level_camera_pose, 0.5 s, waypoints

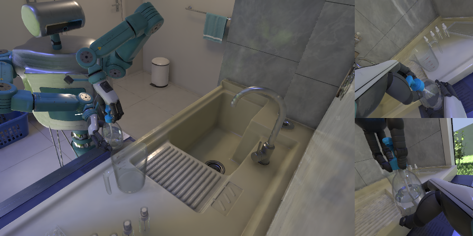R -205 627 678, 85 49 -18, -18 -5 -98, 74, tips 17 7 125, 19 100 126, 3 92 126. L -210 514 678, -1 100 0, -84 0 54, 21, tips 15 -28 124, 22 -68 125, 4 -61 124. Camera 687, 5 59 81, 100 -8 0
R449657419585549482482495402074t500500500i500500500m500500500 L448628419499600500416500554021t500500500i500500500m500500500

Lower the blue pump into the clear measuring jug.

R449657420585550482482494402057t501543490i501470501m502480496 L447628419500600500405500468006t506476492i499519494m501504499
